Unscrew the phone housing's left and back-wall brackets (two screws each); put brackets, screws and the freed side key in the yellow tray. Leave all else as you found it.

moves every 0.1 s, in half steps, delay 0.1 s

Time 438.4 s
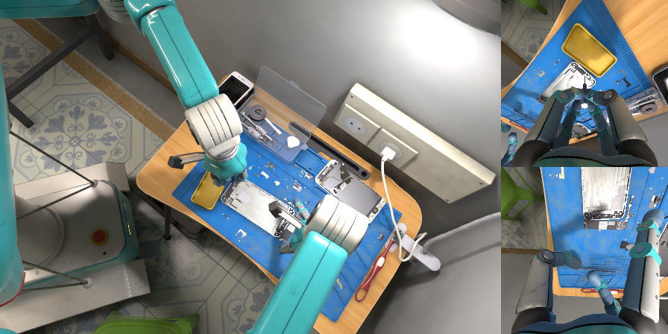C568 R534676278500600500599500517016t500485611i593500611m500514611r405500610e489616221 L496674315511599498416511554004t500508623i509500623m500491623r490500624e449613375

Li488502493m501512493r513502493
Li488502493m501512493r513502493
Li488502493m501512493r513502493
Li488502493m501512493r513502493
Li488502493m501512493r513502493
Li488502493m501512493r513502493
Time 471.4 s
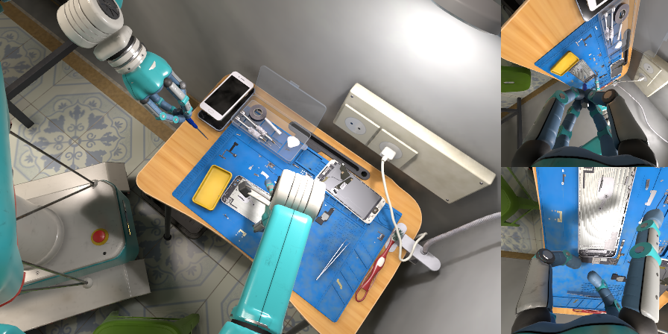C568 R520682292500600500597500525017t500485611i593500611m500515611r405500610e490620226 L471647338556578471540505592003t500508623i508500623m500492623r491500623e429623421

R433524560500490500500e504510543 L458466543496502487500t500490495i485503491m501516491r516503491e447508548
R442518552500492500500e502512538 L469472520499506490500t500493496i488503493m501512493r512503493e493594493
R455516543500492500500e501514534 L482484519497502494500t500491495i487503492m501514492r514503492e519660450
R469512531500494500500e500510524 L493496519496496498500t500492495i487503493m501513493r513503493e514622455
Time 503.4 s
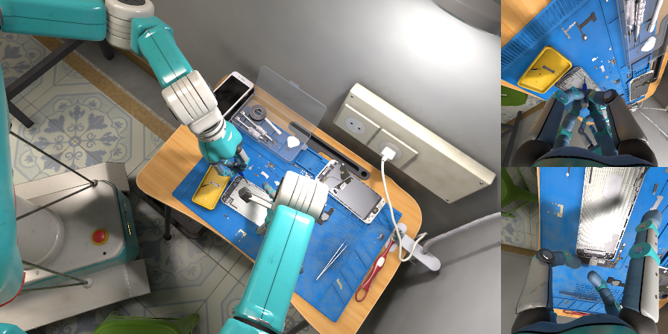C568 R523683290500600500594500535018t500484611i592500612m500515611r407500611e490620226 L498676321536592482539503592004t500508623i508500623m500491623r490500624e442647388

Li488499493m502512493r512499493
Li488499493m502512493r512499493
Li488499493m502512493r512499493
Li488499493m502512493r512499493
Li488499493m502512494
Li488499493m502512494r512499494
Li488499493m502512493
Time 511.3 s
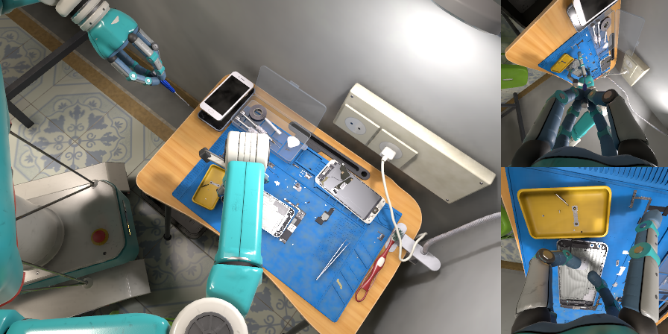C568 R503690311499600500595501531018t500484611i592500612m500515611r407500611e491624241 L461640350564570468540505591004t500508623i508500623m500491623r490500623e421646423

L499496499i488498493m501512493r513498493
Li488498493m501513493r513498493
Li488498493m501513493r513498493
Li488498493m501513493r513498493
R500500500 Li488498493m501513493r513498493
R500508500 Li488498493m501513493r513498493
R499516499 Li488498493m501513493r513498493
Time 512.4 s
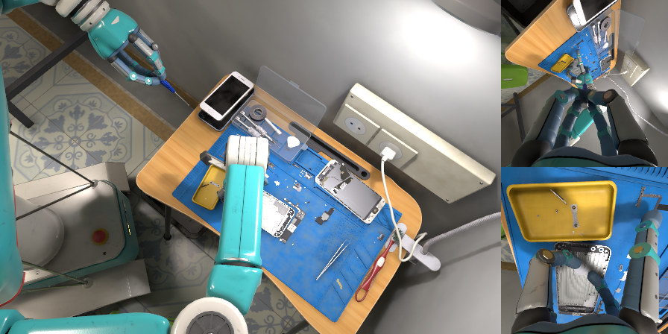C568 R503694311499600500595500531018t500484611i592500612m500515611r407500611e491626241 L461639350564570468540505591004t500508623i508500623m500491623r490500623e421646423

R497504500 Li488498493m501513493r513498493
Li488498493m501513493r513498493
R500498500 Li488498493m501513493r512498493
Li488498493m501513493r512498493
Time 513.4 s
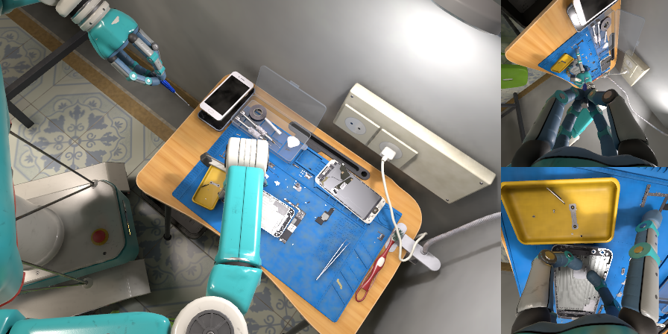C568 R503695311499600500595501531011t500488611i592500612m500513611r407500611e491627241 L461639350564570468540505591004t500508623i508500623m500491623r490500623e421646423

Rt500505500m500495500 Li488498493m501513493r513498493
Rt500505500 Li488498493m501513493r513498493
Rt500505500m500495500 Li488498493m501513493r513498493
Rt500501500m500499500 Li488498493m501513493r513498493
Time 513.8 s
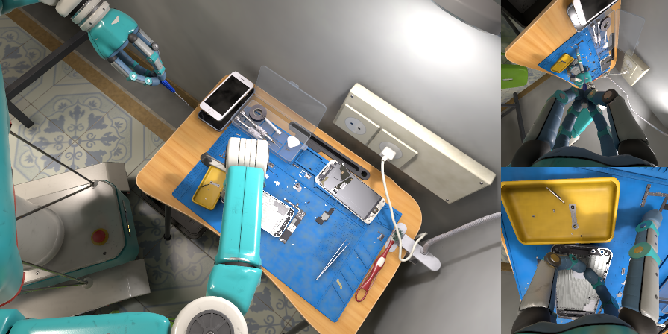C568 R503695311499600500595501531000t500494611i592500612m500507611r407500611e491627241 L461639350564570468540505591004t500508623i508500623m500491623r490500623e421646423

Rt500502498i503500497m500496497r498500498 Li488498493m501513493r513498493
Rt500503497i500500499m500495496r501500501 Li488498493m501513493r513498493
Ri498500502r503500503 Li488498493m501513493r513498493
Ri497500502m500495497r504500503 Li488498493m501513493r513498493
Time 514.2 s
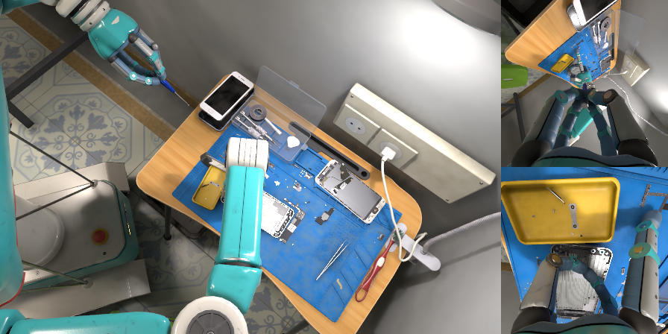C568 R503695311499600500595500531000t500495610i591500613m500506610r407500612e491627241 L461639350564570468540505591004t500508623i508500623m500491623r490500623e421646423

Ri497500502r504500503 Li488498493m501513492r513498493
Rr504500503 Li488498493m501513492r513498493
Ri495500504r505500504 Li488498493m501513492r513498493
Li488498493m501513493r513498493
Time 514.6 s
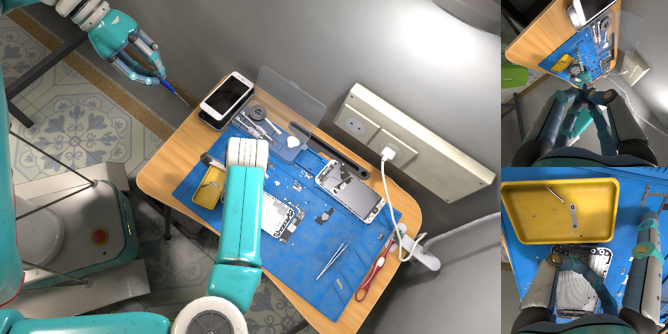C568 R503695311499600500595500531000t500495611i590500614m500506611r409500613e491627241 L461639350564570468540505591004t500508623i508500623m500491623r490500623e421646423

R497492500 Li488498493m501513493r513498493
R497484500i497500502r504500503 Li488498493m501513493r513498493
R500480500 Li488498493m501513493r513498493
R500478500 Li488498493m501513493r513498493
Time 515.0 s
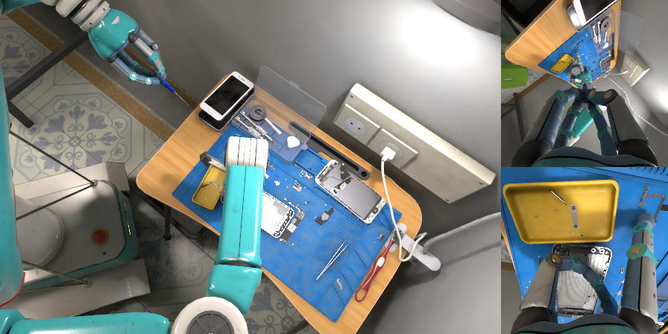C568 R503694311499600500595501531000t500495611i586500617m500506611r413500616e491626241 L461640350564570468540505591004t500508623i508500623m500491623r490500623e421646423

R500478500 Li488498493m501513493r513498493
R500478500 Li488498493m501513493r513498493
R500480500 Li488498493m501513493r513498493
R500484500 Li488498493m501513493r513498493
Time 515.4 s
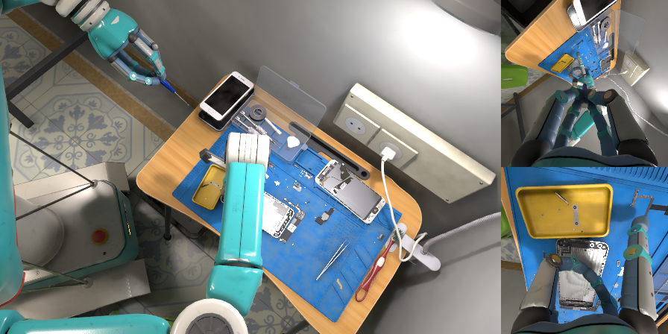C568 R503690311499600500595501531000t500495611i584500618m500506611r413500616e491624240 L461639350564570468540505591004t500508623i508500623m500491623r490500623e421646423

R500490500 Li488498493m501513492r513498493
Li488498493m501513492r513498493
Li488498493m501513492r513498493
Li488498493m501513493r513498493
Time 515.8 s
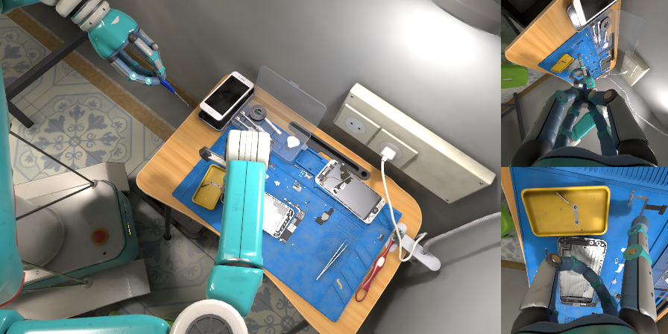C568 R503688311499600500595501531000t500495611i584500618m500506611r413500616e491624240 L461639350564570468540505591004t500508623i508500623m500491623r490500623e421646423

Li488498493m501513493r513498493
Li488498493m501513493r513498493
R497496500 Li488498493m501513493r513498493
R494492500500494500500 Li488498493m501513493r513498493
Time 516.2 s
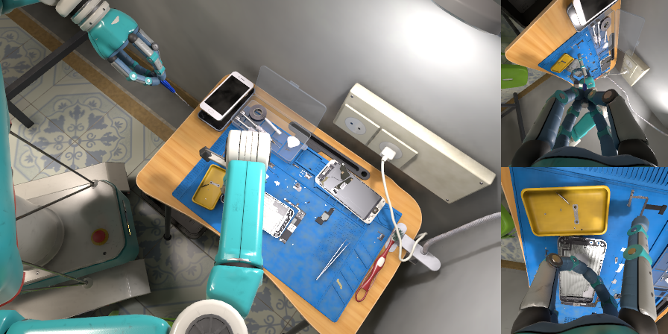C568 R503688311499600500595500531000t500495611i584500618m500506611r413500616e491624240 L461639350564570468540505591004t500508623i508500623m500491623r490500623e421646423

R490488501500484500500 Li488498493m501513493r513498493
R487490501500474500500 Li488498493m501513493r513498493
R482494501500466500500e501492501 Li488498493m501513492r513498493
R482498501500462500500 Li488498493m501513492r513498493
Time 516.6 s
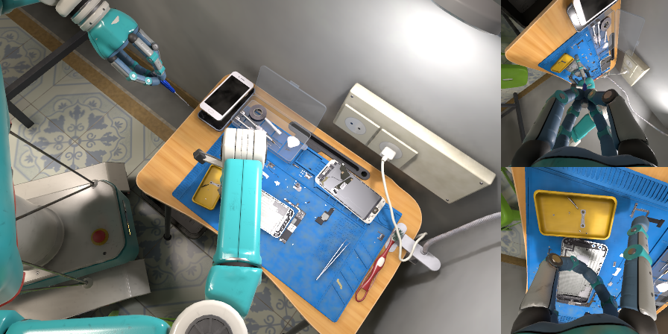C568 R501687311499600500590501544000t500495611i584500618m500506611r413500616e491623240 L461639350564570468540505591004t500508623i508500623m500491623r490500623e421646423

R482498501500462500500 Li488498493m501513492r513498493
R483496502501464499500 Li488498493m501513493r513498493
R480496502501464499500 Li488498493m501513493r513498493
R480498502500464500500 Li488498493m501513493r513498493
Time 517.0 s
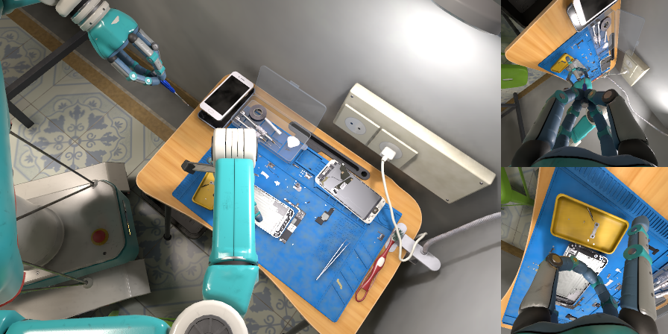C568 R497687312500600500574500567000t500495611i584500618m500506611r413500616e491622240 L461639350564570468540505591004t500508623i508500623m500491623r490500623e421646423

R482498501500464500500 Li488498493m501513493r513498493
R483498502500462500500 Li488498493m501513493r513498493
R483496502500462500500 Li488498493m501513493r513498493
R480496502500464500500 Li488498493m501513492r513498493
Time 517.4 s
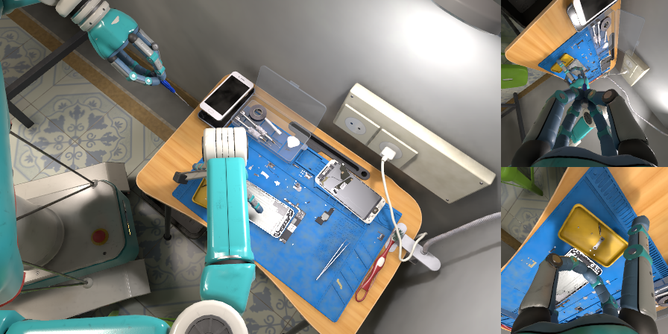C568 R494687312500600500553500585000t500495611i584500618m500506611r413500616e491622240 L461639350564570468540505591004t500508623i508500623m500491623r490500623e421646423

R482498501500464500500e500494503 Li488498493m501513492r513498493
R482498501500464500500 Li488498493m501513492r513498493
R482496501500464500500 Li488498493m501513493r513498493
R482498501500464500500 Li488498493m501513493r513498493
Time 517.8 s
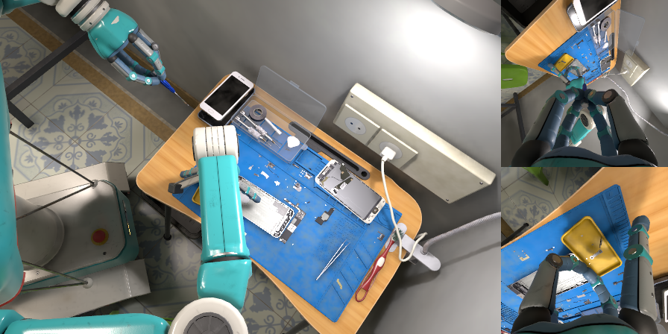C568 R490687312500600500528500596000t500495611i584500618m500506611r413500616e491622241 L461639350564570468540505591004t500508623i508500623m500491623r490500623e421646423

R483504502500466500500 Li488498493m501513493r513498493
R489522502500478500500 Li488498493m501513493r513498493
R494534500500490500500 Li488498494m501513493r513498493
R497526500 Li488498494m501513493r513498493
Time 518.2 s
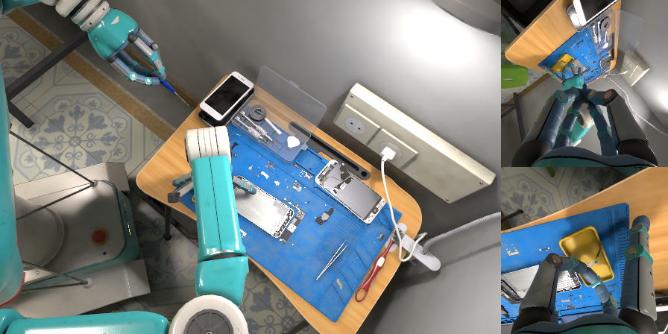C568 R487691313500600500509500600000t500495611i584500618m500506611r413500616e491623241 L461639350564570468540505591004t500508623i508500623m500491623r490500623e421646423

R499512501 Li488498493m501513493r513498493
R500504500 Li488498493m501513493r513498493
R499500499 Li488498493m501513493r513498493
Li488498493m501513493r513498493
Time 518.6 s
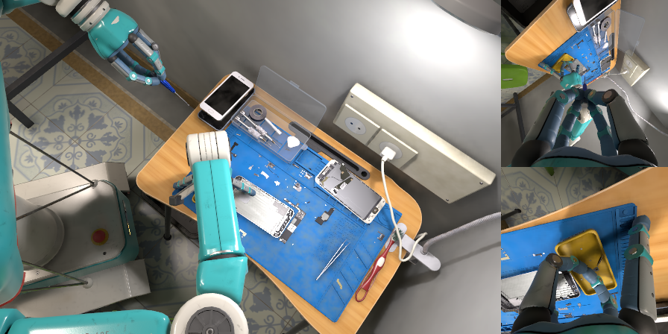C568 R487694313500600500508500600000t500495611i585500618m500506611r413500616e491626242 L461639350564570468540505591004t500508623i508500623m500491623r490500623e421646423

Li488498493m501513492r513498493
Rt500502499m500497498 Li488498493m501513492r513498493
Rt500501500i501500500m500499500 Li488498493m501513492r513498493
Rt500499500m500501500 Li488498493m501513493r513498493
Rt500497500m500503500 Li488498493m501513493r513498493
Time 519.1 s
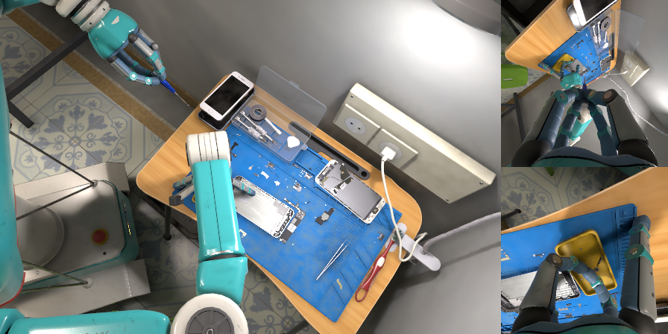C568 R487694313500600500508500600000t500495611i585500618m500506611r413500616e491626242 L461639350564570468540505591004t500508623i508500623m500491623r490500623e421646423

Rt500495500m500504500 Li488498493m501513493r513498493
Rt500494500m500505500r499500499 Li488498493m501513493r513497493
Ri506500496r495500496 Li488498493m501513493r513497493
Rt500497500i508500494r496500497 Li488497493m501513493r513497493
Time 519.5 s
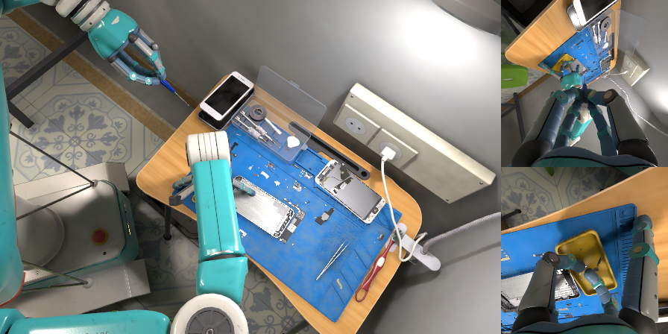C568 R487694313500600500508500600005t500491611i585500617m500509611r414500617e491626242 L461639350564570468540505591004t500508623i508500623m500491623r490500623e421646423

Ri508500494r495500496 Li488497493m501513493r513497493
Rr492500493 Li488497493r513497493
Ri503500497 Li488497493r513497493
Ri503500497m500501500 Li488497493m501513492r513497493
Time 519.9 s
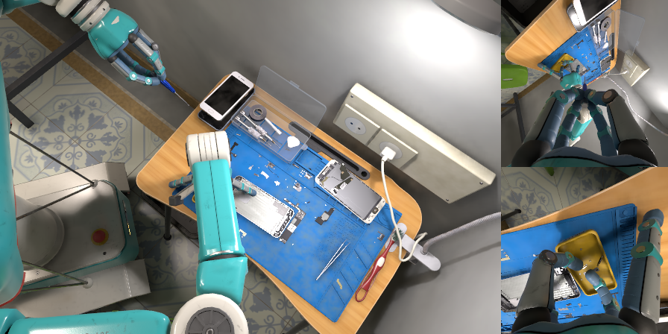C568 R487694313500600500508500600010t500488611i593500611m500512611r410500614e491626242 L461639350564570468540505591004t500508623i508500623m500491623r490500623e421646423

Ri503500497 Li488497493m501513492r513497493
R500494500i502500498r495500496 Li488497493r513497493
R500482500 Li488497493m501513493r513497493
R500470500 Li488497493m501513493r513497493
R499460499i502500498 Li488497493m501513493r513497493
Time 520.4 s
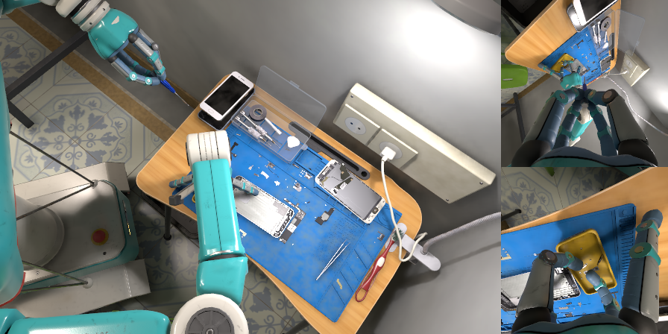C568 R487692313500600500508500600011t500488611i592500612m500512611r406500611e491625242 L461639350564570468540505591004t500508623i508500623m500491623r490500623e421646423

R499458499i502500498 Li488497493m501513493r513497493
R500464500i502500498r499500499e501476499 Li488497493m501513493r513497493
R500472500 Li488497493m501513493r513497493
R499484499 Li488497493r513497493
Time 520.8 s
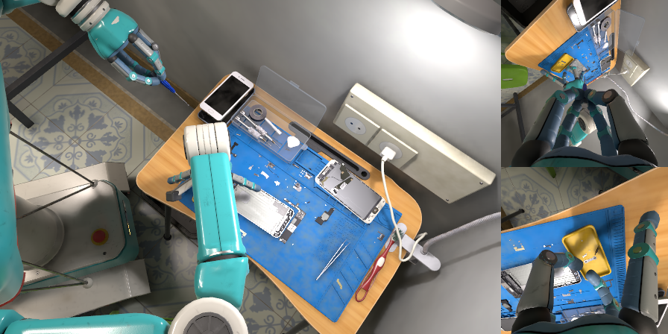C568 R487685312500600500508500600011t500488611i590500613m500512611r404500609e491621241 L461639350564570468540505591004t500508623i508500623m500491623r490500623e421646423

Ri504500497 Li488497493r513497493
Li488497493r513497493
Li488497493r513497493
Rt500499501i505500496m500501501 Lt500493496i488497493r513497493
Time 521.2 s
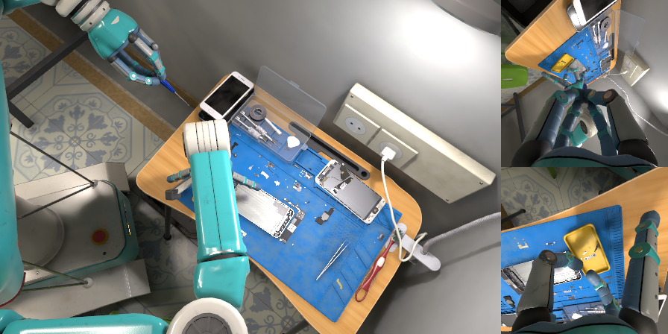C568 R487683312500600500508500600011t500488611i592500613m500512611r405500610e491619241 L461639350564570468540505591004t500508623i508500623m500491623r490500623e422646423

Rt500490508i499500500m500510508r503500502 Li488497493r513497493
Rt500472515i491500507m500530515r511500508 Li488497493r513497493
Rt500451512i482500511m500545513r518500511 Li488497493r513497493
Rt500450504i482500509m500550504r517500509 Li488497493r513497493
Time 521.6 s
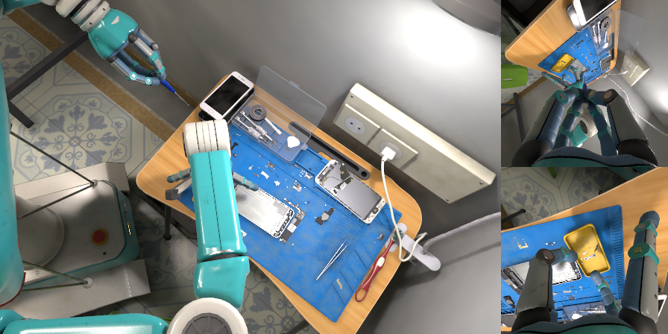C568 R487683312500600500508500600045t500471623i588500615m500529622r413500616e491619241 L461639350564570468540505591004t500509623i508500623m500491623r490500623e422646423

Ri487500506m500536498r511500505 Li488497493r513497493
Rr504500501 Li488497493r513497493
Rr499500498 Li488497493r513497493
Rr497500497 Li488497493r513497493
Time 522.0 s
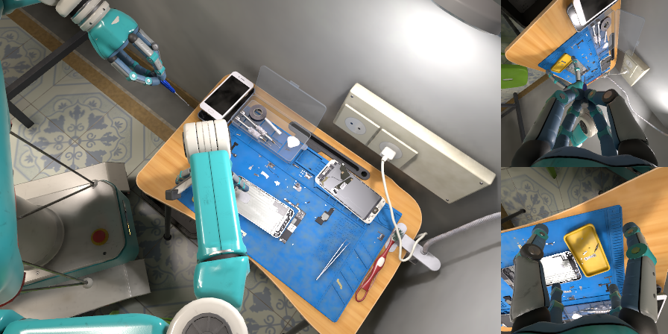C568 R487683312500600500508500600126t500428624i573500623m500571624r431500626e491619241 L461639350564570468540505591004t500509623i508500623m500491623r490500623e422646423

R500494500500502500500t500506500i493500500m500495500r502500497 Li488497493r513497493
R506486500496512498500t500513500i488500500m500488500r509500497 Li488497493r513497493
R513476496493526498500i488500500r508500498 Li488497493r513497493
R517468495490538498500t500509500i489500500m500490500r509500499 Li488497493r513497493
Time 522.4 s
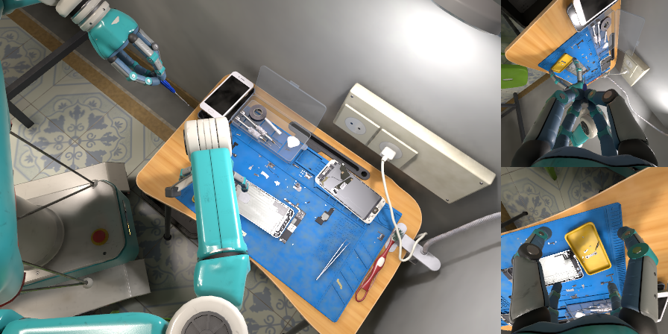C568 R488682312500600498514502599114t500437624i564500623m500564624r437500624e491619241 L461639350564570468540505591004t500509623i508500623m500491623r490500623e422646423

R522462494486546496500t500506500i489500500m500490500r511500500 Li488497493r513497493
R523458495486550496500i489500500m500489500r511500500 Li488497493r513497493
R524458494486550496500t500505500i489500500m500490500r511500500 Li488497493r513497493
R524458494486550496500t500506500i489500500m500490500r511500500 Li488497493r513497493
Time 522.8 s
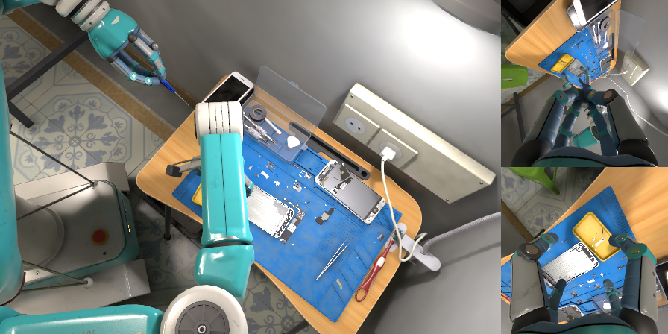C568 R493674311500599489547510588094t500445624i551500623m500552624r448500623e491615244 L461639350564570468540505591004t500509623i508500623m500491623r490500623e422646423

R524460494486550496500t500507500i488500500m500489500r511500500e495472518 L500498497501504499500i488497493r513497493
R523460493486550496500t500508500i488500500m500489500r512500500 L506500492510516493500i488497493r513497493
R522458494486550496500t500508500i488500500m500488500r512500500 L515504487520528487500i488497493r513497493
R520462495486548499500t500508500i488500500m500488500r512500500 L525506480531542483500i488497493r513497493
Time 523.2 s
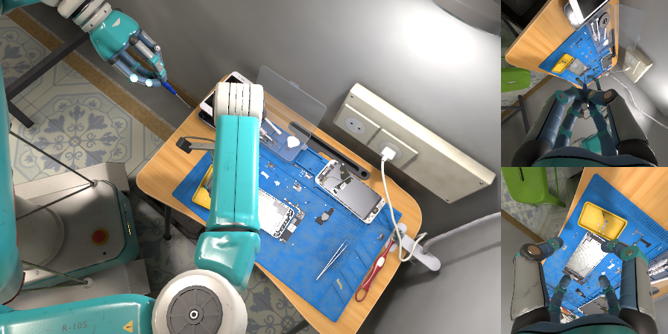C568 R498666309496598479576517563074t500453624i538500623m500540624r461500624e490609248 L462640349563570467548499588004t500509623i508500623m500491623r490500623e421646423

R518462499487548501500t500510500i488500500m500487500r513500500 L528506474537552478500i488497493r513497493
R513464502488550505500t500512499i494500499m500494499r506500499 L530508473539556475500i488497493r513497493
R510466505488550508500t500513499i495500499m500493499r506500499e491480529 L531508475539556475500i488497493r513497493
R510468505490548509500t500508499m500497499r502500499e490474528 L531508475539556475500i488497493r513497493
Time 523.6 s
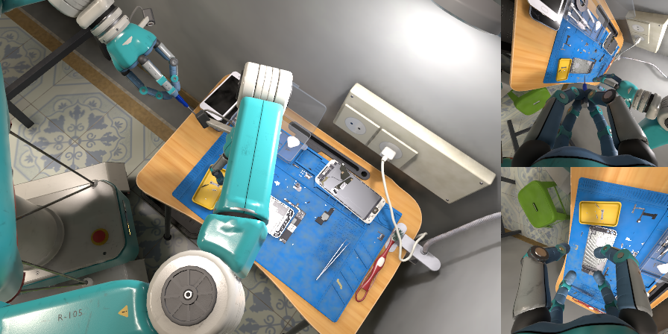C568 R501658309484595474593523530049t500466623i527500623m500528623r473500623e489606253 L469642343561570462574469560004t500509623i508500623m500491623r490500623e423643423

R507464507490548509500t500502499i492500498m500491498r508500498e490484525 L530508473539556475500i488497493r513497493
R508466506490550509500t500504500i499500500m500498500r501500500e493500522 L530508473539556475500i488497493r513497493
R508466506488550508500t500502500i499500500m500498500r502500500e493506519 L530506473539556475500i488497493r513497493
R507468505488550508500t500499501i503500501m500502501r498500501e495504518 L530508473539556475500i488497493r513497493
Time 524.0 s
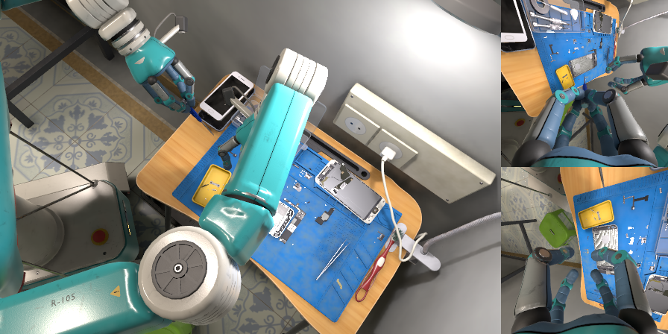C568 R503651311468591475595531492037t500472623i523500622m500523622r477500622e487603259 L476645338557571458581443514004t500509623i508500623m500491623r490500623e426639421

R505468506490548509500t500499500i500500501m500500501r500500501e494502517 L530508473538554476500i488497493r513497493
R505470506492548510500t500504499i495500498m500494498r505500498e495502510 L525504477535548479500i488497493r513497493
R501476507494550511500t500504500i501500500m500501500r499500500e500502506 L519504483528538483500i488497493r513497493
R494484508497550511500t500503500i497500499m500497499r503500499 L513502488519526488500i488497493r513497493
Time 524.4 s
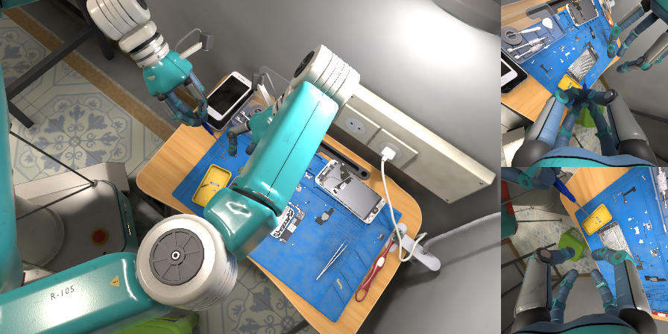C568 R504645312454587483583536457034t500474622i522500622m500521622r478500622e486603262 L482647333552574457568434469004t500509623i508500623m500491623r490500623e430634418

R488490511499550514500t500500501i503500501m500504501r497500501 L507500493512516492500i488497493r513497493
R487492512502550514500 Li488497493r513497493
R487494512502550514500i503500501r497500501 Li488497493r513497493
R487494512501550513500 Li488497493r513497493
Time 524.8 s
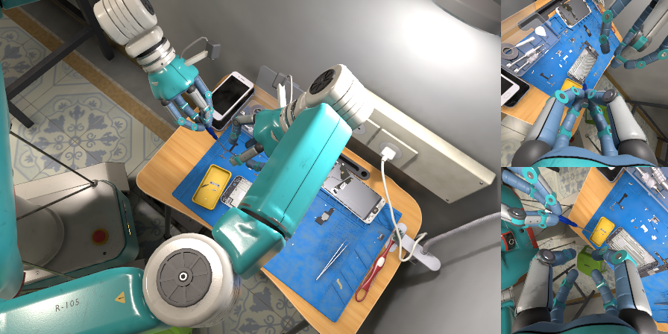C568 R501644315442582503558543430036t500475623i523500623m500524623r477500623e488605257 L483648331551575458561434457004t500509623i508500623m500491623r490500623e432633416

R487494512501550513500 Li488497493r513497493
R485494511502550514500e510502445 Li488497493r513497493
R485494511502548514500 Li488497493r513497493
R487494509502542511500 Li488497493r513497493
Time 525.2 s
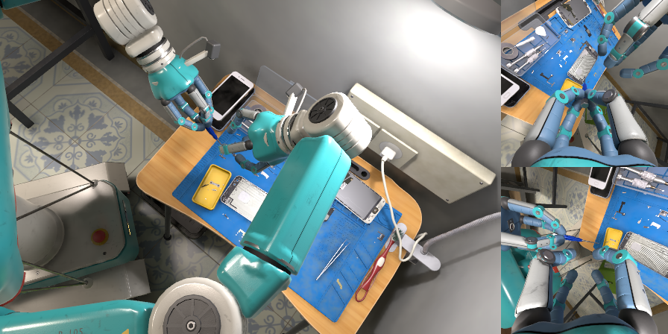C568 R498643318439575526524548416036t500475623i525500623m500525623r476500623e490606246 L483648331551575458561434457004t500509623i508500623m500491623r490500623e432633416

R490496507502534509500 Li488497493r513497493
R493496504501524507500 Li488497493r513497493
R496496504501514504500 Li488497493r513497493
R497498503 Li488497493r513497493
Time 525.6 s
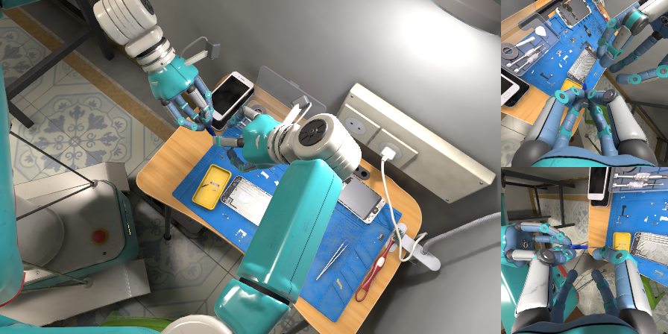C568 R497642320442571540501550413037t500475623i525500623m500525623r476500623e490607237 L483647331551575458561434457004t500509623i508500623m500491623r490500623e432633417

Li488497493r513497493
Li488497493r513497493
Li488497493r513497493
Li488497493m500514492r513497493
Li488497493r513497493
R496498501 Li488497493r513497493
R490504507 Li488497493r513497493
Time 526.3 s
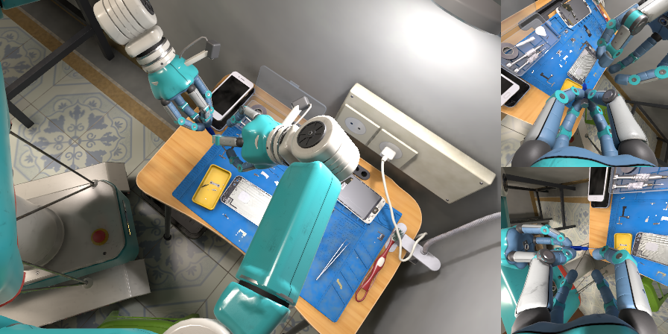C568 R497643320442571541500550413037t500475623i525500623m500525623r476500623e490607236 L483647331551575458561434457004t500509623i508500623m500491623r490500623e432633417

R482514513 Li488497493r513497493
R476522519 Li488497493r513497493
R472526520 Li488497493r513497493
R474524519 Li488497493r513497493
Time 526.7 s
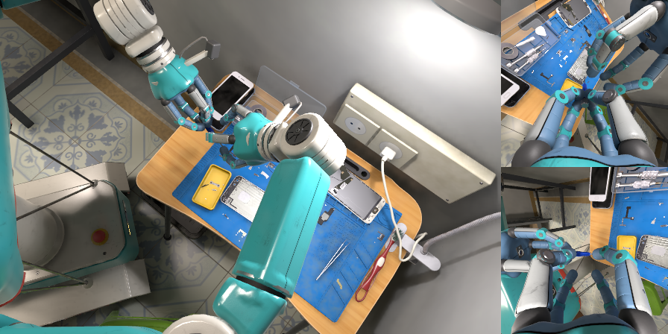C568 R493647324442571540500550413037t500475623i525500623m500525623r476500623e491609237 L483647331551575458561434457004t500509623i508500623m500491623r490500623e432633416

R480520513 Li488497493r513497493
R487512509 Li488497493r513497493
R491506505 Li488497493r513497493
Li488497493r513497493
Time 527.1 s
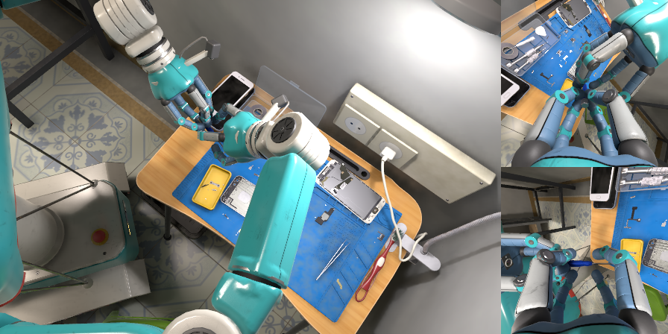C568 R489651326442571540500550413037t500475623i525500623m500525623r476500623e491611238 L483647331551575458561434457004t500509623i508500623m500491623r490500623e432633416

Li488497493r513497493
Li488497493r513497493
Li488497493r513497493
Rt500506500i495500500m500495500r505500500 Li488497493r513497493
Li488497493r513497493
Rt500506500m500495500r505500500 Li488497493r513497493
Rt500506500i495500500m500495500r505500500 Li488497493r513497493
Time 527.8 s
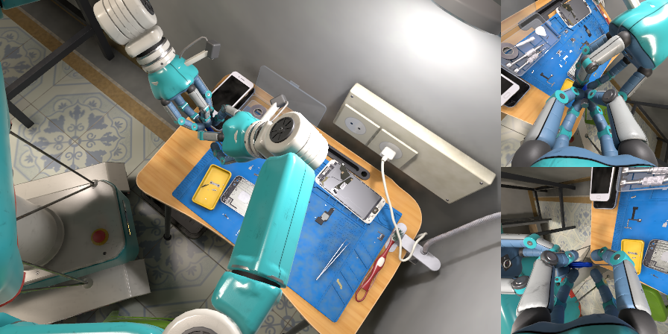C568 R489651327442571541500550413028t500480623i521500623m500521623r479500623e491611238 L483647331551575458561434457004t500509623i508500623m500491623r490500623e432633416

Rt500506500i495500500m500495500r505500500 Li488497493r513497493
Rt500506500i495500500m500495500r505500500 Li488497493r513497493
Rt500506500i495500500m500495500r505500500 Li488497493r513497493
Rt500506500i495500500m500495500r505500500 Li488497493r513497493
